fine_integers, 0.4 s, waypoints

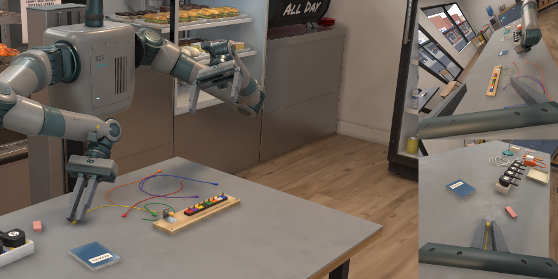R 449 -477 17, 24 -70 -68, -95 -33 0, 17. L 542 -2 244, 42 -80 -42, -89 -27 -37, 128. Camera 1578 -1515 727, -54 78 -31, 82 58 3
44871,-47669,1699,20475,-14618,9020,1682,54231,-224,24404,17458,-16328,14383,12800

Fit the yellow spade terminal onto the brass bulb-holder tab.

44822,-47634,1948,20466,-14640,9003,1688,54254,-215,24386,17453,-16325,14395,12800
